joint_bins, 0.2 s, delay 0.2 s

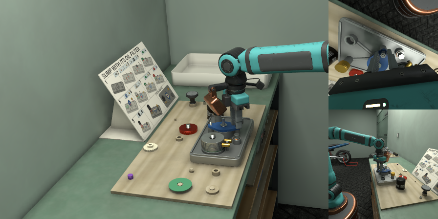R joints 28 -7 108 0 79 -59, 528 -244 89, 0 0 -100, -52 86 0, 23. Camera 385 1150 788, 25 -88 -41, -97 -23 -10

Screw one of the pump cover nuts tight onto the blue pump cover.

128 128 128 128 128 46 53
